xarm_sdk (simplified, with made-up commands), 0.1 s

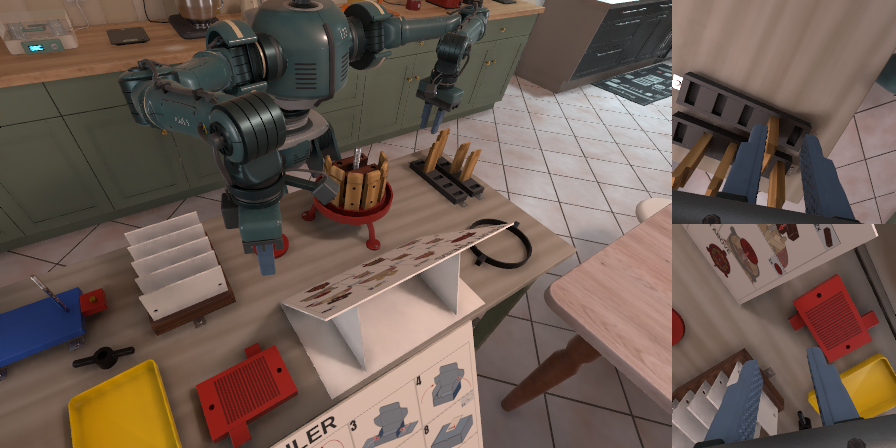R 550 -430 286, 0 0 -100, 89 -45 0, 36. L 350 211 204, -1 -1 -100, -100 -7 1, 27. Base. Camera 845 -563 677, -52 47 -71, 62 78 6
right.set_servo_cartesian([549.6, -429.6, 286.3, -179.9, 0.2, 63.2])
right.set_gripper_position(281)
left.set_servo_cartesian([350.2, 211.0, 204.3, 179.4, -0.5, -85.9])
left.set_gripper_position(207)
base.move(0.0, 0.0, 0.0)

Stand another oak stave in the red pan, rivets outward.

right.set_servo_cartesian([549.5, -429.6, 286.6, -179.9, 0.2, 63.2])
left.set_servo_cartesian([352.6, 258.3, 189.3, 179.4, -0.5, -94.4])
base.move(-0.1, -0.2, 0.0)
